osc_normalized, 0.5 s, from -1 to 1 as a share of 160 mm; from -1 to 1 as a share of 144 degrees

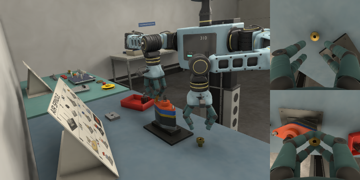R 471 18 1015, 0 0 -100, -4 -100 0, 0, tips 19 -7 130, 19 6 130, -19 6 130, -19 -7 130. L 465 231 941, 0 0 -100, 63 -78 0, 39, tips 19 28 131, 19 -28 131, -19 -28 132, -19 28 131. Base. Camera 1025 597 1297, -58 -76 -30, -77 63 -11

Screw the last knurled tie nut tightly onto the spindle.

[-0.005, -0.005, 0.002, 0.003, 0.000, 0.423, 0.70, 0.001, -0.046, 0.011, 0.000, 0.062, 0.016, 0.000, 0.063, 0.016, 0.000, -0.063, 0.017, -0.002, 0.000, 0.001, 0.000, 0.000, 0.000, 0.29, 0.000, 0.000, 0.000, 0.000, 0.000, 0.000, 0.000, 0.000, 0.000, 0.000, 0.000, 0.000, 0.000, 0.000, 0.000]
